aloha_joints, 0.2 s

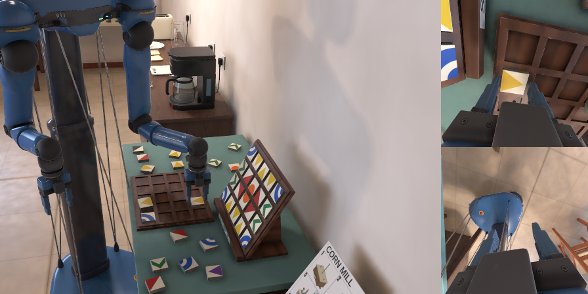R joints 3 -35 141 0 -106 -3, 220 -222 132, 0 0 -100, 0 -100 0, 66. L joints 8 -8 106 0 -98 -36, 380 257 44, 0 0 -100, -47 -88 0, 55. Torso joints 779. Base. Camera 1469 -650 1059, -64 60 -49, 67 74 4
[0.140, -0.145, 1.858, 0.002, -1.714, -0.631, 0.59, 0.047, -0.605, 2.453, 0.000, -1.845, -0.051, 0.70, 0.779, 0.000, 0.000, 0.000]

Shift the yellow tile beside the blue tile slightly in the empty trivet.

[0.104, -0.168, 1.925, 0.002, -1.759, -0.481, 0.70, 0.048, -0.606, 2.453, 0.001, -1.845, -0.051, 0.70, 0.779, 0.000, 0.000, 0.000]
